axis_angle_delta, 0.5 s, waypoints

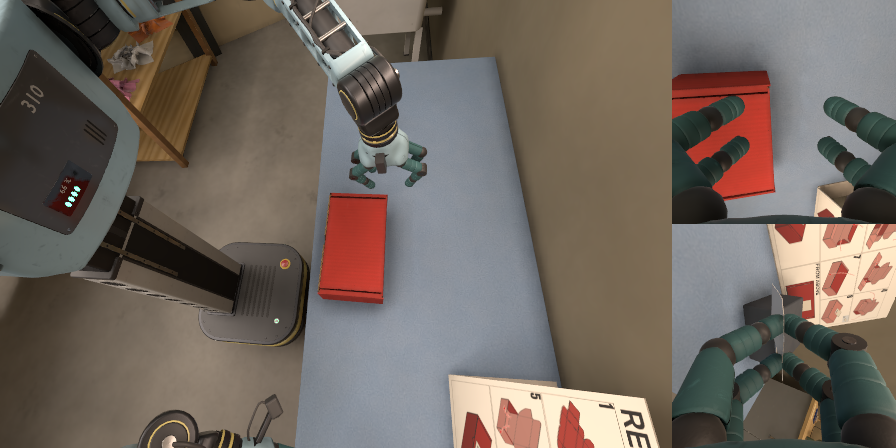R 472 -404 140, 83 -30 -47, 45 -16 88, 0, tips 19 -5 130, 19 5 131, -19 3 130, -19 -7 129. L 567 108 151, 17 -1 -98, 98 -3 17, 56, tips 19 36 119, 19 -36 119, -19 -37 119, -19 36 119. Base. Camera 547 -218 682, -14 38 -91, 99 8 -12

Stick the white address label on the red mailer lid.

right position: 2.7 21.2 0.6; rotation: 0.02 -0.01 1.00 10.1; thumb: 0.0 2.4 -1.5; index: 0.0 -3.7 -3.0; middle: 0.0 -3.4 -2.7; ring: 0.0 3.3 -2.4
left position: 0.0 0.0 0.0; gripper: 5.5; thumb: 0.0 0.0 0.0; index: 0.0 0.0 0.0; middle: 0.0 0.0 0.0; ring: 0.0 0.0 0.0
base: 0.0 0.0 0.0
